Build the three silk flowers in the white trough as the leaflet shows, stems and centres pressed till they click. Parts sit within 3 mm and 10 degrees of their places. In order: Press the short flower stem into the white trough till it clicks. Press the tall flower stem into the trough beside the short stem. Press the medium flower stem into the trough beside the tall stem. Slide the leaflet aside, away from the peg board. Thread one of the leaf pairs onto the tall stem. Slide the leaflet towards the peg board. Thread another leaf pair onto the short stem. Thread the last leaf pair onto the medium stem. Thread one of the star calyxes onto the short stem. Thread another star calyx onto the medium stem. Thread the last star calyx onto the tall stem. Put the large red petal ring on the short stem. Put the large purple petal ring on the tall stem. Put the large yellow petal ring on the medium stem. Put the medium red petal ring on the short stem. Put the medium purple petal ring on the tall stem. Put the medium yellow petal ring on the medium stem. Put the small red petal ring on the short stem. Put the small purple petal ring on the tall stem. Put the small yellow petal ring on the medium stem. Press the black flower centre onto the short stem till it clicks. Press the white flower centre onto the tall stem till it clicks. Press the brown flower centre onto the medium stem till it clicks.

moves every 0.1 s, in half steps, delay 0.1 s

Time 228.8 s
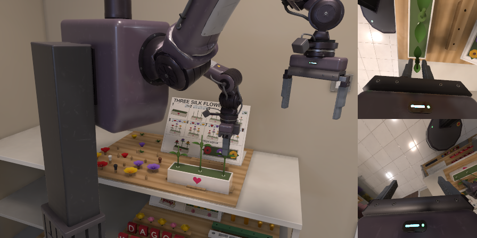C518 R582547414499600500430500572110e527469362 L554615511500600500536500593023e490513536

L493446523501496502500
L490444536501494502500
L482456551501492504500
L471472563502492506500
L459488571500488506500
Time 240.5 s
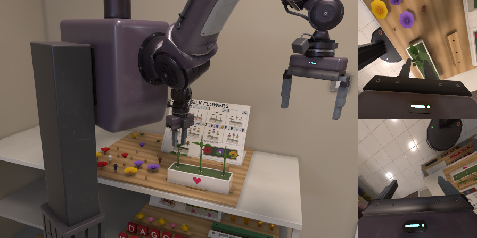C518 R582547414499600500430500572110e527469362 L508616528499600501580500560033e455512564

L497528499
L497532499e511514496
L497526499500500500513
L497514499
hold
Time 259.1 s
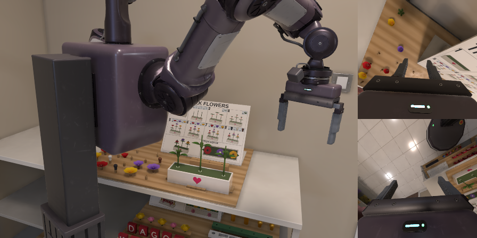C518 R582562414500600500430500572110e526484362 L479610620499598520600499508050e420519568

L454564569510508499500e492552509
L452564567508508500500e500544506
L454562567508510500500e504546505
L454562567508510500500
L454562567508508500500
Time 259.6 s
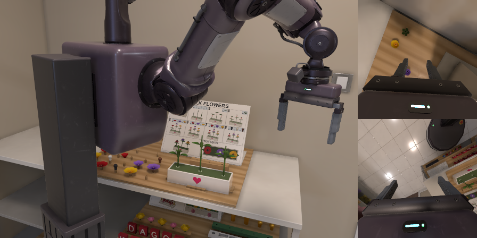C518 R582562414500600500430500572110e526484362 L464631642501596527600499499050e420532569

L457560565510508499500
L462554560508508500500
L467546550506506500500
L476536539506506500500
L484526528506504498500
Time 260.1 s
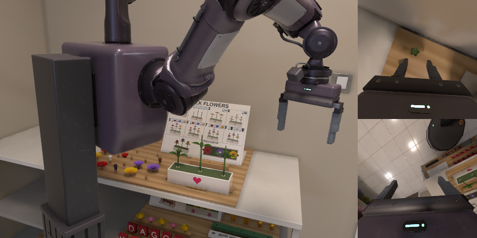C518 R582562414500600500430500572110e526484362 L455644656502594533600500493050e428544569

L492514515504502499500
L495506506
hold
hold
hold
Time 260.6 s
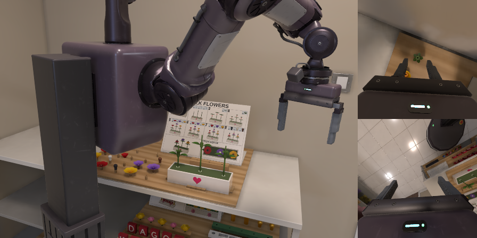C518 R582562414500600500430500572110e526484362 L453646658503594534600500492050e431548568

hold
hold
hold
L500496494
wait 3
L500508500500500500497
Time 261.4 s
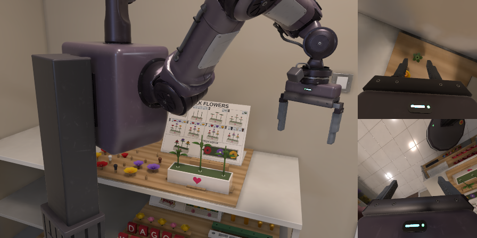C518 R582562414500600500430500572110e526484362 L453646658503594534600500492050e431548569

L501518504
L500526506
L499528509
L500522506502500499500
L505512503502500499497
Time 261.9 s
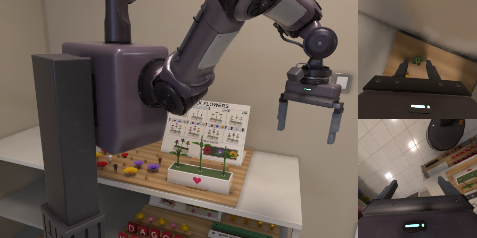C518 R582562414500600500430500572110e526484362 L454653660503594534600500492047e442562563

L499504498
hold
hold
L497498497500502500497
L499498496500502500496
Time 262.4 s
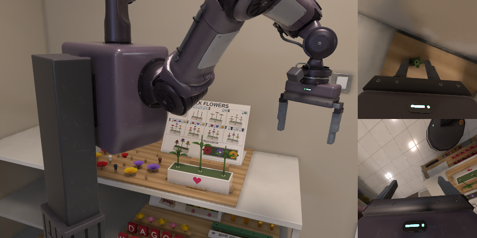C518 R582562414500600500430500572110e526484362 L454654661503594534600500492041e442564562

L498496494500500500497
L498496494
L499496496500500500497
hold
L498496494502500499497
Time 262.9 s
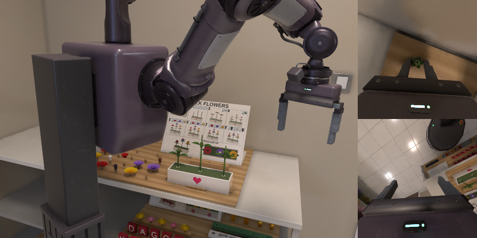C518 R582562414500600500430500572110e526484362 L454654661503594534600500492036e442564562

hold
hold
hold
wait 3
L498496494
hold
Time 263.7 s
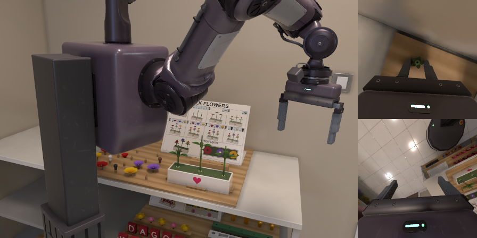C518 R582562414500600500430500572110e526484362 L454654661503594534600500492035e442563562

hold
hold
R497494499 L498490494
R497482499e506482505 L498478494e500480500
R499468496e507466502 L498466494e497468499
R499458496e507456502 L496456495e500458500
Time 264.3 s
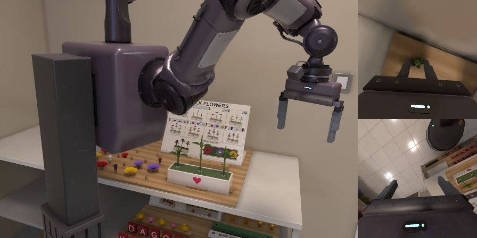C518 R582558414500600500430500572110e526480362 L454650661503594534600500492035e442559563

R499452496e504454505 L498448492e501450502
R499448498e502454508 L498444494e501448504
R499454498e504458505 L498450494e501456502
R499460498e506460505 L498458494498500501500e500462500
R499460498e505460503 L498458494e500462500
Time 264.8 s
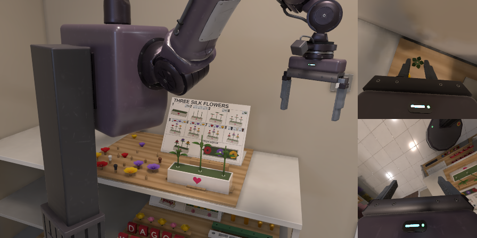C518 R582546414500600500430500572110e526468363 L454638661503594534600500492035e441546564

R497462499e507460502 L500460494e501464497
R497460497e505458503 L498456494e502460499
R499458496e506458505 L498456494e502460499
R499460498e508460504 L498456494e502462499
R499464498e508460504 L498460494e503466497
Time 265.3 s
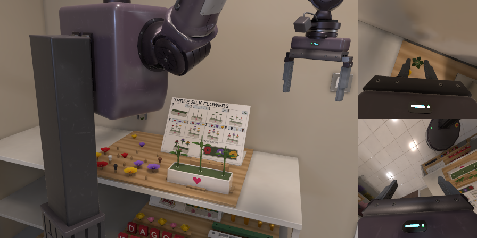C518 R582535414500600500430500572110e526457363 L454627661503594534600500492035e441534564

R499462498e506458505 L498458494e501464497
R497460497e505460503 L498458494e502462499
R497460497e505460503 L498458494e502462499
R499466496e509462501 L498462494e503470495
R499478496e511468501 L498474494e504482492
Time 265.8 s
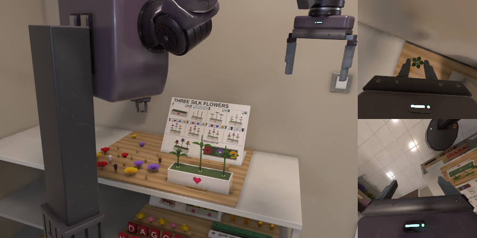C518 R582524414500600500430500572110e526446363 L454616661503594534600500492035e441524563

R499490498 Le503494495
hold
hold
hold
L496494495
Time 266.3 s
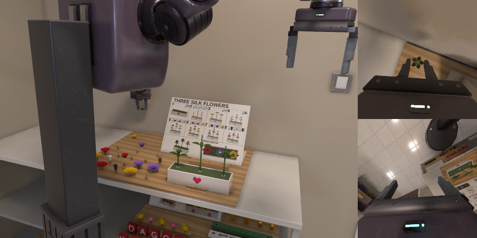C518 R582522414500600500430500572110e526444363 L454615661503594534600500492035e441523563

hold
L500494492e504500499
L501494491502502499500e506500498
L504494486e506494500
L503498476500504500500
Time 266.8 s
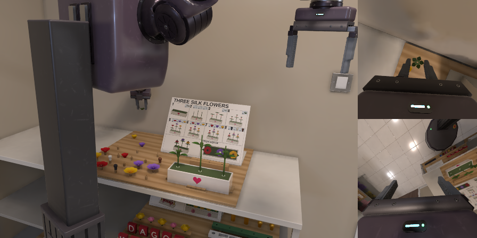C518 R582522414500600500430500572110e526444362 L455614660503594535600500491035e442522563

L507496469498506501500
L515490462498510501500
L520484456500514500500e414466518
L523482451500516500500
L534482433499520498500
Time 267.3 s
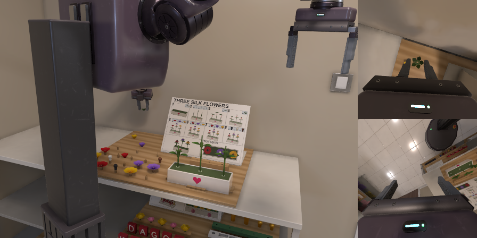C518 R581522414500600500430500572110e526444362 L459612650506594534598501481035e423512568

L545482415499526498500
L550480405500528500500
L552478402500530500500
R499500496 L549480401497530499500
L547482402497530499500
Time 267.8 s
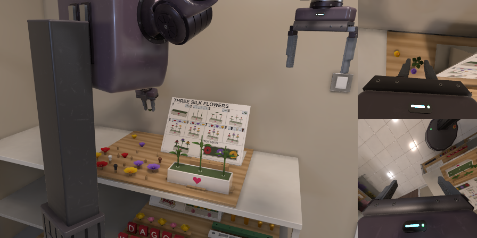C518 R582522414500600500430500572110e526444363 L471607628514594532591500458035e406506566

L548480404500530500500
L548480404500530500500
L548480404498530501500
L548480404498530501500
L548480404499530498500
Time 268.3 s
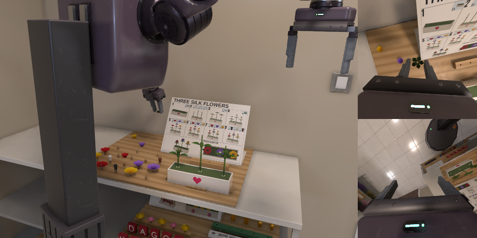C518 R582522414500600500430500572110e527444363 L484602602523594526575500434035e403505565

L548480404499530498500
L546480404500528500500
L546480404500528500500
L546480404498530501500
L546480404498530501500
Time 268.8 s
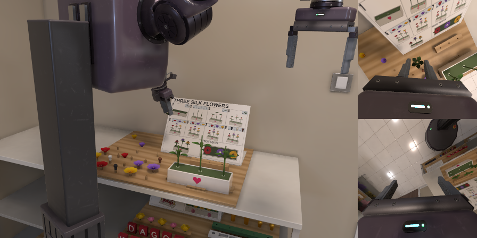C518 R582522414500600500430500572110e527444363 L499596572530594517550500414035e408505567

L546480404500530500500e547500511
L546480404500530500500e554500511
L546478404500530500500e559502509
L546480404500530500500
L544480405500528500500
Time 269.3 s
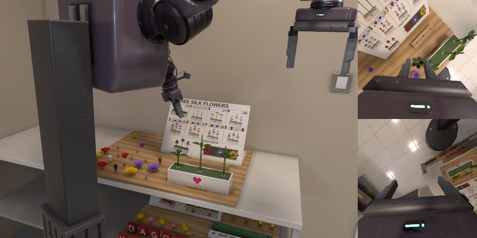C518 R582522414500600500430500572110e527444363 L513590546534594508523501403035e423506569

L541480408497528499500
L537484417497526499500
L531488430500522500500
L525492444500518500500
L518498457500514500500
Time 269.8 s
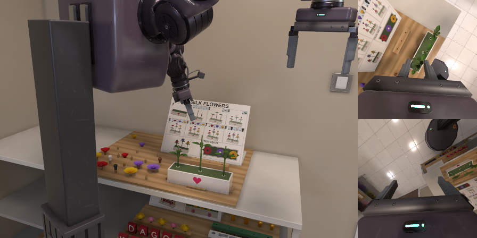C518 R582522414500600500430500572110e526444363 L523587524534594500501500400035e440508567

L510502472500508500500
L504504484499504498500
L500504494499502498500
L497504497
hold
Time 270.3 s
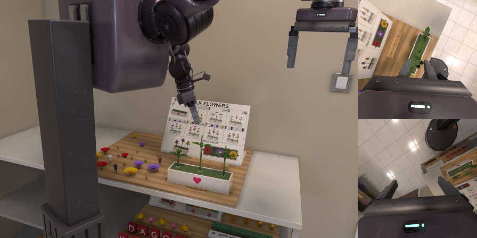C518 R582522414500600500430500572110e526444363 L525588520535594499496500400035e444509566

L497500499
hold
hold
hold
hold
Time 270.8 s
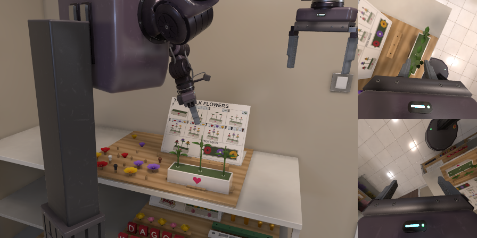C518 R582522414499600500430500572110e526444363 L525588520535594499496500400035e444509566

L495500504
L495500506
hold
hold
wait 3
L506508498e512496498
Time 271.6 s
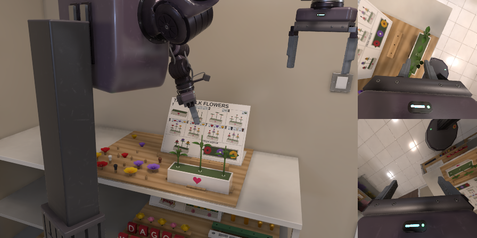C518 R582522414499600500430500572110e526444362 L525588520535594499496500400035e443509567

L517518495e525504492
L522524495
L520532496
L510536497
L499534498
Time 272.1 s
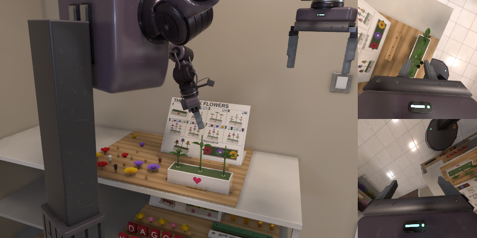C518 R582522414499600500430500572110e526444363 L530596519535594498496500400035e448512564

L496526501
L496516501
L498510501
L498508501
L497504499
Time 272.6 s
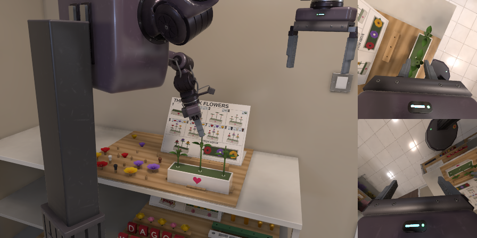C518 R582522414500600500430500572110e526444363 L530601519535594499496500400035e448515564

hold
hold
hold
hold
L497512499
L497528499
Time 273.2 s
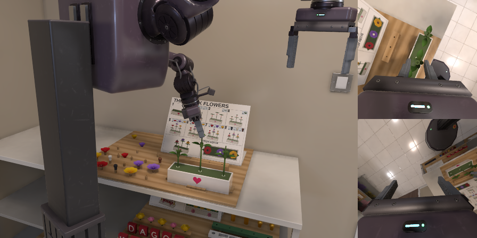C518 R582522414499600500430500572110e526444363 L530603519535594499496500400035e448515564

L496532499
L496528499500500500511
L497514499
hold
L496500499
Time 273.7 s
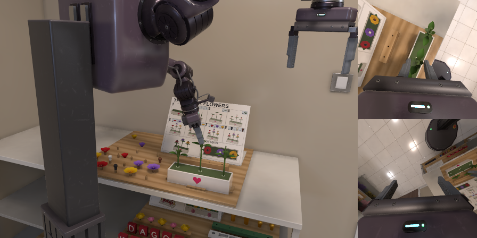C518 R582522414499600500430500572110e526444363 L530608519535594499496500400046e449518563

hold
hold
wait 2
L498496501
L498492501
L496482501
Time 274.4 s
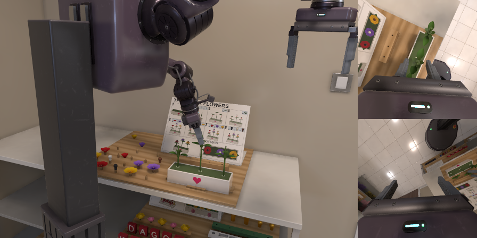C518 R582522414499600500430500572110e526444363 L530608519535594499496500400046e448518563

L494474502
L490470501
L482470503501498502500
L469478508
L453488510499496504528
